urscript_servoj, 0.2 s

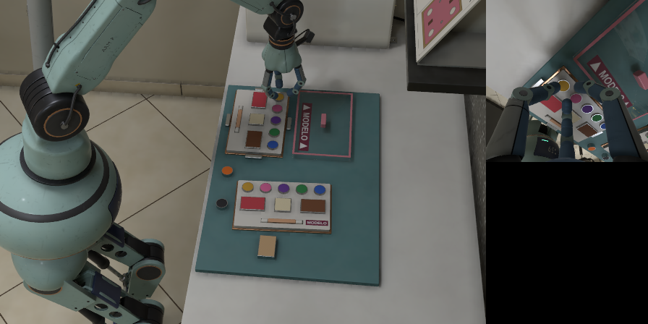R joints -23 29 97 -5 46 107, 460 206 57, 0 0 -100, 16 -99 0, 26, tips 0 -21 146, 18 11 146, -18 11 147. Torso joints 261. Base. Camera 343 -1212 1408, 1 66 -75, 100 -4 -3
servoj([-0.4097, 0.5078, 1.6911, -0.0848, 0.8050, 1.8738])
rq_move(209)
set_thumb([0.000, -0.021, 0.146])
set_index([0.018, 0.011, 0.146])
set_middle([-0.018, 0.011, 0.147])
set_torso([0.261])
set_base([0.000, 0.000, 0.0000])

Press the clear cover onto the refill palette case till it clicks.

servoj([-0.3502, 0.5205, 1.6144, -0.0699, 0.8652, 1.8974])
rq_move(218)
set_thumb([0.000, -0.018, 0.145])
set_index([0.015, 0.009, 0.145])
set_middle([-0.014, 0.009, 0.146])
